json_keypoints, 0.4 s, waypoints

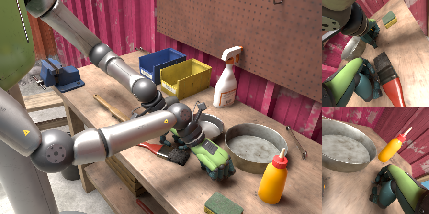R 676 -71 -4, 10 3 -99, 88 -47 8, 8, tips 17 31 106, 18 64 107, 6 44 74, -10 40 66, -21 39 59. L 547 35 -4, 2 7 -100, -95 30 0, 15, tips 17 -26 106, 17 -68 107, 6 -44 74, -10 -40 66, -21 -39 60. Camera 570 -672 636, -8 83 -56, 100 10 0
{"right": {"points": [663.8, -73.8, 115.5, 664.1, -64.0, -5.0, 688.6, -77.1, -2.7], "thumb": [17.2, 30.8, 105.9], "index": [18.0, 63.8, 107.4], "middle": [6.4, 43.6, 73.8], "ring": [-9.6, 40.4, 66.0], "little": [-20.8, 38.8, 59.4]}, "left": {"points": [545.1, 26.2, 115.7, 530.8, 39.9, -3.9, 564.1, 29.2, -4.0], "thumb": [17.0, -25.6, 106.2], "index": [17.2, -67.6, 107.5], "middle": [6.0, -43.6, 74.3], "ring": [-9.7, -40.2, 66.2], "little": [-20.9, -39.3, 59.9]}}

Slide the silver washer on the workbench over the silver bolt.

{"right": {"points": [665.0, -78.2, 114.6, 668.9, -70.2, -5.5, 686.5, -79.5, -3.9], "thumb": [17.1, 34.8, 106.9], "index": [19.0, 55.8, 108.2], "middle": [6.0, 44.0, 74.7], "ring": [-9.8, 39.7, 66.1], "little": [-21.4, 38.4, 58.8]}, "left": {"points": [545.0, 27.8, 114.9, 533.7, 39.5, -4.8, 559.0, 31.5, -5.0], "thumb": [17.0, -30.6, 106.2], "index": [18.0, -60.6, 107.4], "middle": [6.0, -43.7, 73.6], "ring": [-9.8, -40.2, 65.4], "little": [-20.6, -39.3, 60.0]}}
